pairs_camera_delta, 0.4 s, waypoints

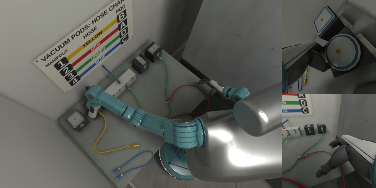R 369 -15 1128, -63 38 68, -18 -92 35, 96, tips 15 -12 123, 21 106 124, 4 106 125. L -256 121 1159, 29 22 93, 49 -87 5, 8, tips 12 -35 124, 23 -57 126, 8 -58 126. Base. Camera 1181, 1 -35 -94

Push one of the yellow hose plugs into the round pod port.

R: position x=-2 y=-2 z=+2 rotation rx=-0.2 ry=+0.1 rz=+0.0 | L: position x=+1 y=+2 z=+0 rotation rx=+1.3 ry=-0.8 rz=+0.9 grip=-8 thumb thumb_x=+7 thumb_y=-29 thumb_z=-13 index index_x=-2 index_y=+18 index_z=-7 middle middle_x=-3 middle_y=+17 middle_z=-8 | base forward=+1 left=+0 turn_left=-0.1
